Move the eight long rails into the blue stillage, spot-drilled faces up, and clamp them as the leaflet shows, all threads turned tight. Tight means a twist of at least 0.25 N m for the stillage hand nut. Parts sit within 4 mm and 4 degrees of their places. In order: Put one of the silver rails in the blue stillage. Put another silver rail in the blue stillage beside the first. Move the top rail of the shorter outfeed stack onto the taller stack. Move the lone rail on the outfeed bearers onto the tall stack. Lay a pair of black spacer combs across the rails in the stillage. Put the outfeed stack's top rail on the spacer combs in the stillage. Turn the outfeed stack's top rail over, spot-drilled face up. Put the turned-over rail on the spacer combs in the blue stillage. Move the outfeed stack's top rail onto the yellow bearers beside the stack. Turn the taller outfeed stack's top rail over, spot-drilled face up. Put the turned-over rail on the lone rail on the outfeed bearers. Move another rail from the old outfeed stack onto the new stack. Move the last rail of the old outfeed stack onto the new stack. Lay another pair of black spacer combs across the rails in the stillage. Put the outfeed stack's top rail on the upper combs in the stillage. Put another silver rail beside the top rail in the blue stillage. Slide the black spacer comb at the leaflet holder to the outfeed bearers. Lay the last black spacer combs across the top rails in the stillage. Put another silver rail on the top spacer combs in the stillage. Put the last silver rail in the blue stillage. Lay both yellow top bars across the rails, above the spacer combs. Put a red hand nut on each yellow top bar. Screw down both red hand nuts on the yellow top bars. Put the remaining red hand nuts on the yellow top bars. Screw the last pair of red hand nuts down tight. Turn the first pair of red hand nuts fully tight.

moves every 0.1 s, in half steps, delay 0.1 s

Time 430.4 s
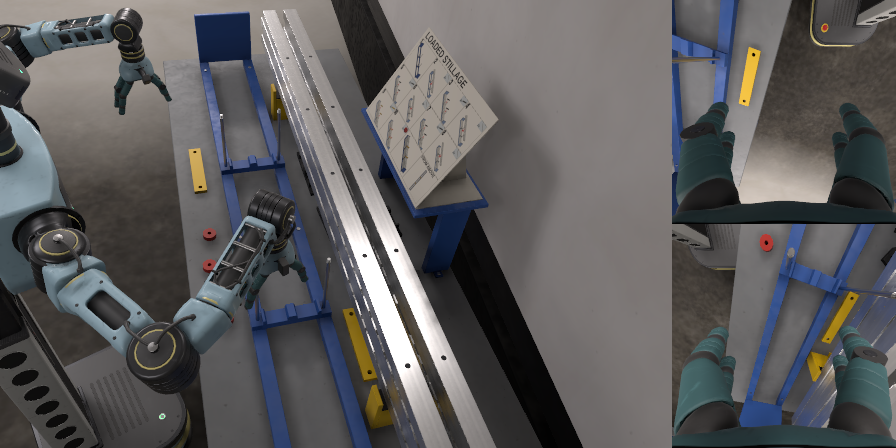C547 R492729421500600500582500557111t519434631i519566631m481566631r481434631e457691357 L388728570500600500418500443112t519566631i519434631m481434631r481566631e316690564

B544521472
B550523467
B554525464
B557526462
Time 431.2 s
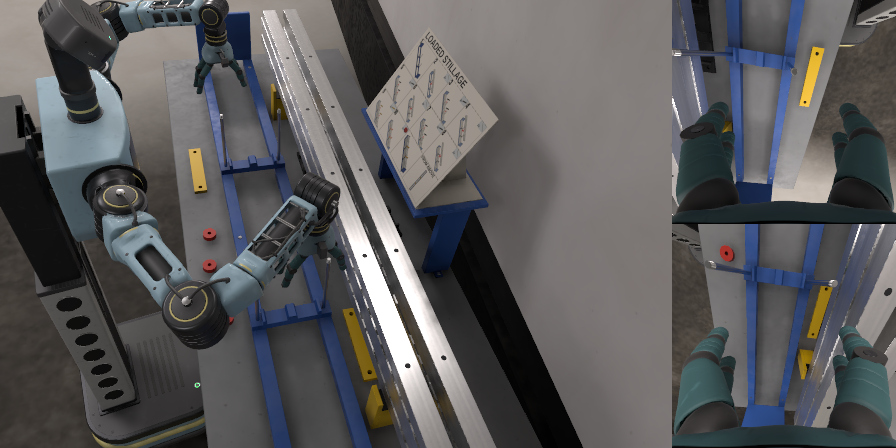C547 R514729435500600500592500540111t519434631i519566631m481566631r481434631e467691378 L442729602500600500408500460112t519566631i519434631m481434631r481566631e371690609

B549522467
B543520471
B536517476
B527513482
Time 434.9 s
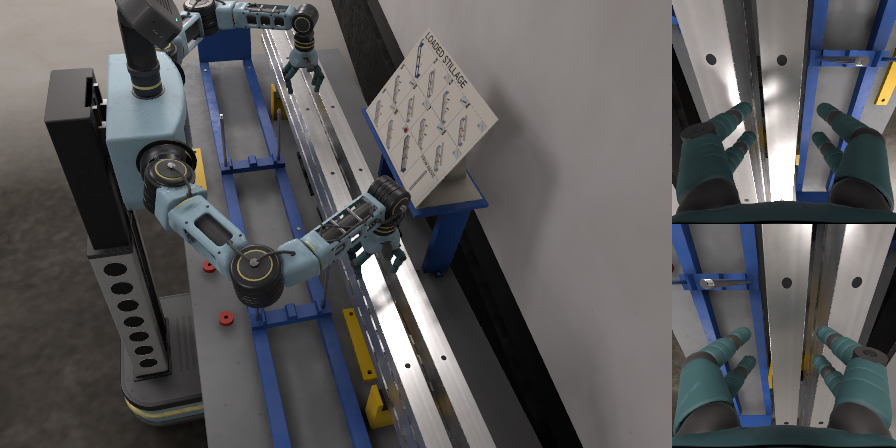C547 R546740446500600500596500529067t519458631i519542631m481542631r481459631e486696399 L494740620500600500404500471067t519542631i519459631m481459631r481542631e417694627

R500530500 L500530500
R502560501 L502558501
R502572501 L502572501
R501562502 L502562501
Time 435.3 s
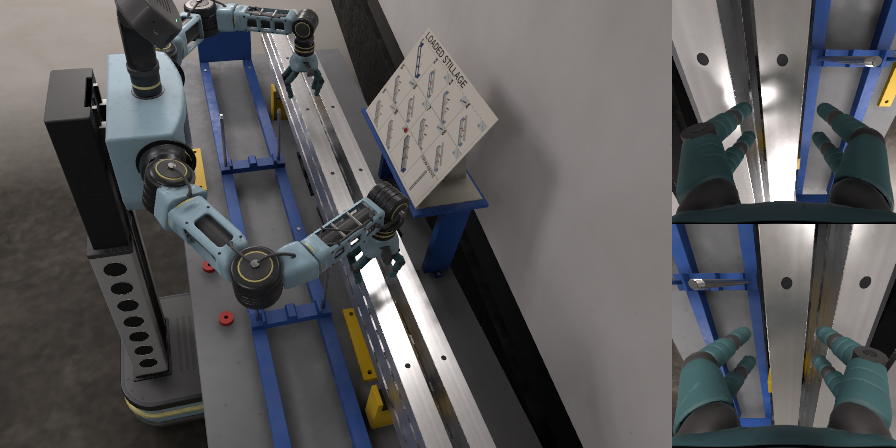C547 R547747446500600500596500529068t519458631i519542631m481542631r481458631e486698400 L494747621500600500404500471068t519542631i519459631m481459631r481542631e418696627

R498540501 L500540500
hold
L496506499
R498502499
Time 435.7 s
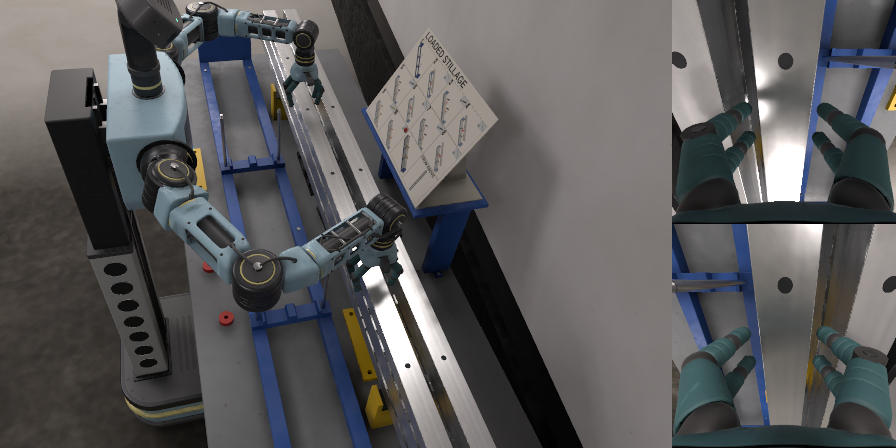C547 R547752446500600500596500529068t519458631i519542631m481542631r481458631e485699399 L494753621500600500404500471068t519542631i519459631m481459631r481542631e418697627

hold
hold
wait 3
Rt500505500i500495500m500496500r500504500 Lt500495500i500504500m500504500r500496500
hold
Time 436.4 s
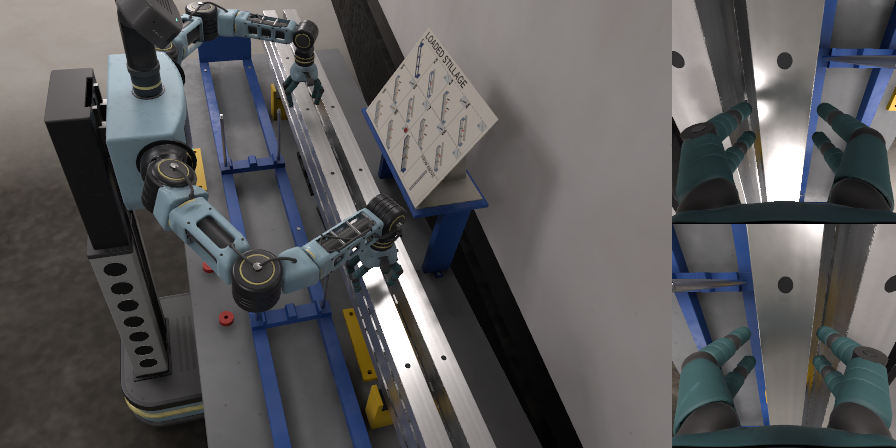C547 R547753446500600500596500529067t519458631i519542631m481542631r481458631e485699400 L494753621500600500404500471067t519542631i519459631m481459631r481542631e417697627

Rt500505500m500495500r500504500 Lt500495500i500504500m500504500r500496500
Rt500505500i500495500m500495500r500505500 Lt500495500i500505500m500505500r500495500
Rt500505500i500495500m500495500r500505500 Lt500495500i500505500m500505500r500495500
Rt500505500i500495500m500495500r500505500 Lt500495500i500505500m500505500r500495500
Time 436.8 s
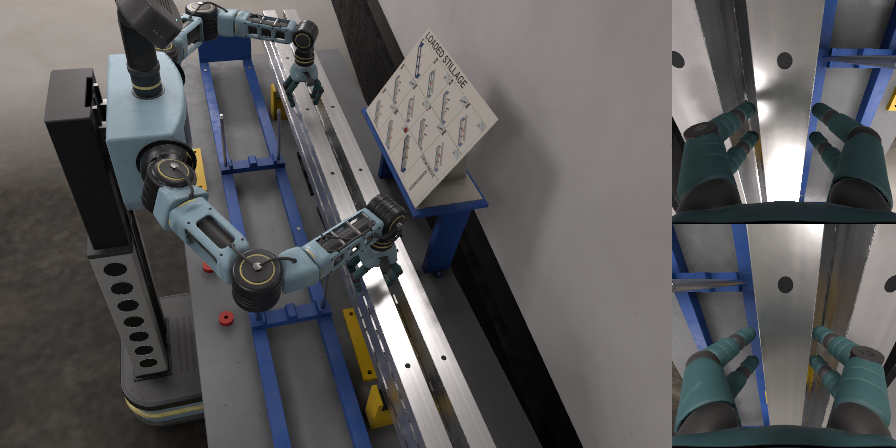C547 R547753446500600500596500529055t519465631i519536631m481536631r481464631e485699400 L494753621500600500404500471055t519535631i519464631m481464631r481536631e417697627

Rt500505500i500495500m500495500r500505500 Lt500495500i500505500m500505500r500495500
Rt500505500i500495500m500495500r500505500 Lt500495500i500505500m500505500r500495500
Rt500505501i500500499m500500499r500505500 Lt500500499i500505500m500505500r500495500
Rt500499500r500506500 Lt500499499i500502499m500502499r500498499
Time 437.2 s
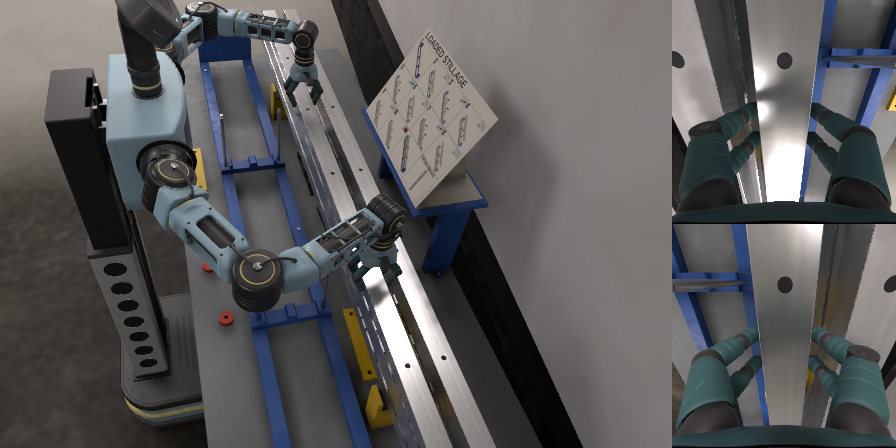C547 R547753446500600500596500529047t519470632i519534631m481534631r481470632e485699400 L494753621500600500404500471048t519532631i519468632m481468632r481532632e417697627

Rt500505499i500491499m500491499r500508499 Lt500489497i500517496m500517496r500484496
Rt500515496i500474494m500475494r500521494 Lt500478494i500531489m500531489r500469489
Rt500524492i500462487m500462487r500534486 Lt500473491i500540483m500540483r500461483
Rt500526490i500460483m500460483r500538482
Ri500461484m500461484 Li500538484m500538484r500462484
Rt500525491r500537483
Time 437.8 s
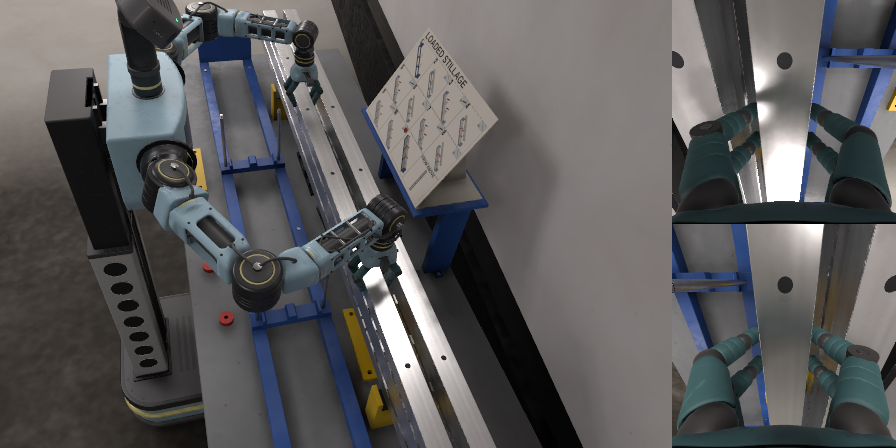C547 R547753446500600500596500529043t519472630i519531631m481531631r481472631e485699399 L494753621500600500404500471044t519530630i519470631m481470631r481530631e417697627

R498492499 L498492499
R498470499 L498470499
R496440499 L496440499
R484406496e498470494 L486408494
